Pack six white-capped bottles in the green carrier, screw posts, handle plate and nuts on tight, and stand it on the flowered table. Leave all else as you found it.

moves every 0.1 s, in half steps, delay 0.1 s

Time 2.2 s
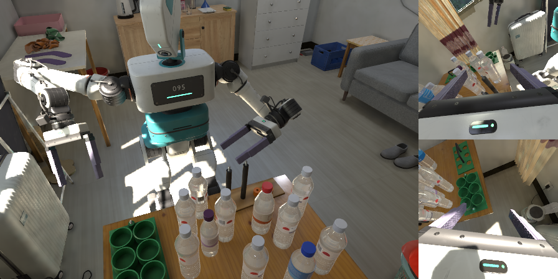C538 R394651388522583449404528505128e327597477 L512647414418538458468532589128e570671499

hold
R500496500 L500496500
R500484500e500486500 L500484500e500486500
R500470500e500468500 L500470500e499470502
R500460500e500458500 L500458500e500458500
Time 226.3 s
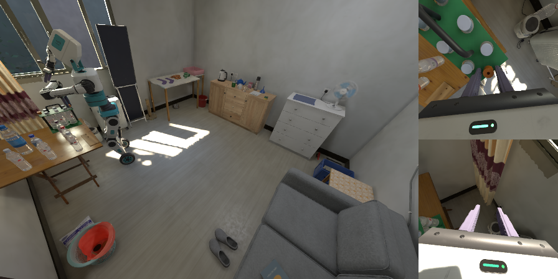C539 R020668680444582484474500596050e114576659 L100717627500600500460500592041e137651561

L500500500500478500500
hold
hold
L500500500500500500460
hold
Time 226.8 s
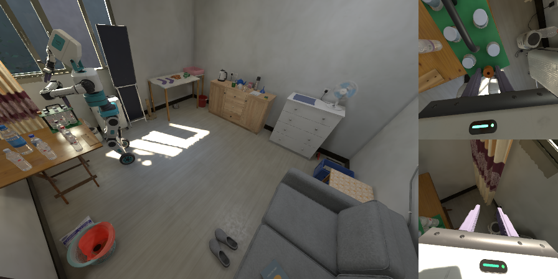C539 R020668680444582484474500596050e114576659 L100717627500600500443500582041e137652561

hold
hold
L501500497500508500500
L501500497500548500500
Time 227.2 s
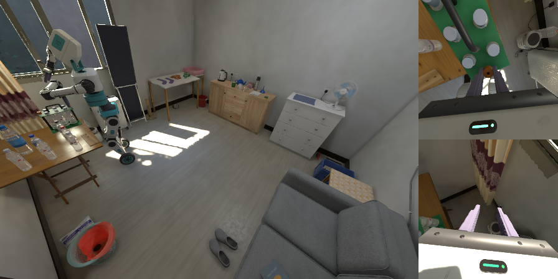C539 R020668680444582484474500596050e114576659 L100717627500600500444500583027e137652561

L500500500498588501500
L500500500498606501500
L499500498500610500500
L499500498500612500500
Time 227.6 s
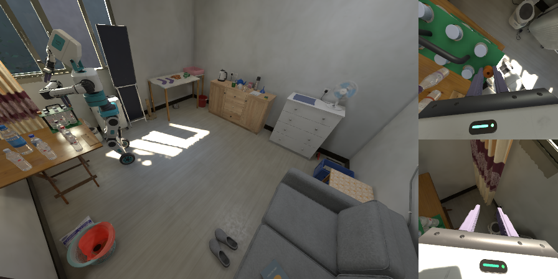C539 R020668680444582484474500596050e114576659 L100717627500600500505500600027e137650561

L500500500498610501500
L500500500500610500500
L500500500500610500500
L500500500501610502500
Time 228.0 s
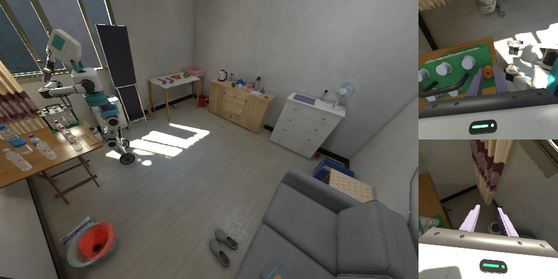C539 R020668680444582484474500596050e114576659 L100717626500600500584500555027e137648561

L500500500501612502500
L500500500500612500500
L500500500500610500500
L500500500501610502500
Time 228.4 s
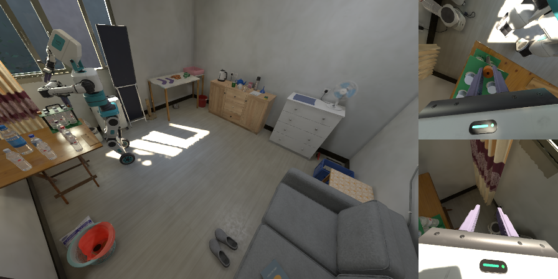C539 R020668680444582484474500596050e114576659 L099717626500600500599500484027e136646561

L500500500501610502500
L500500500500610500500
L502500499500610500500
L502498499500610500500
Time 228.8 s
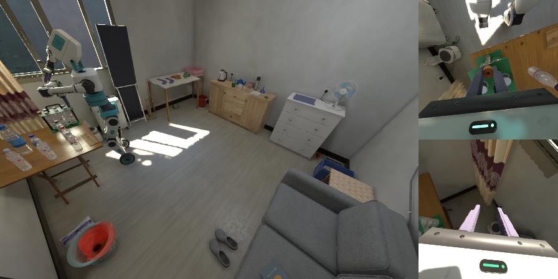C539 R020668680444582484474500596050e114576659 L099717626500600500554500416027e136645561

L502498499500610500500
L502498499500610500500
L502498499500610500500
L502498499500610500500
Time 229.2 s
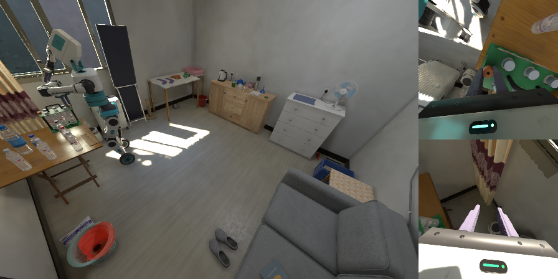C539 R020668680445582484474500596050e114576659 L099717627500600500464500407027e136644561

L502498499500604500500
L502498499500564500500
L502498499500522500500
hold
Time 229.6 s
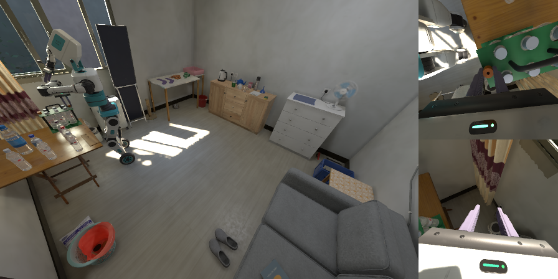C539 R020668680445582484474500596050e114576659 L099717627500600500424500435027e136643561

hold
L502498499500500500514
hold
hold
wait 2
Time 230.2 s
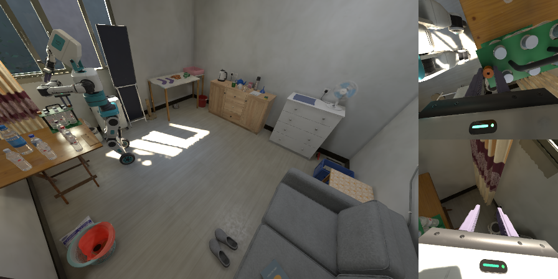C539 R020668680444582484474500596050e114576659 L100717626500600500424500435041e136643561

hold
L498500501500492500500
L500500500500454500500e500510500
L500500500500416500500
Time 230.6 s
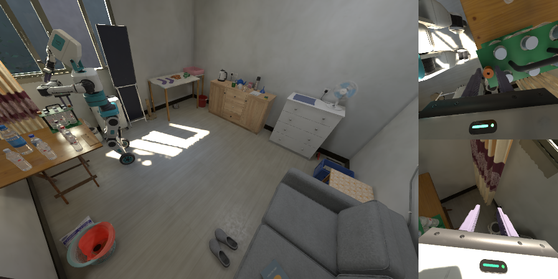C539 R020668680444582484474500596050e114576659 L100717626500600500425500434041e136643561

L500500500502398499500
L500500500500396500500
L499500498500396500500
L500500500500394500500
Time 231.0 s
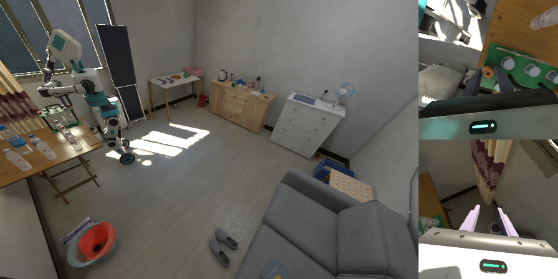C539 R020668680444582484474500596050e114576659 L100717626500600500496500400041e136645561

L500500500502394499500
L500500500502396499500
L500500500500396500500
L500500500500394500500
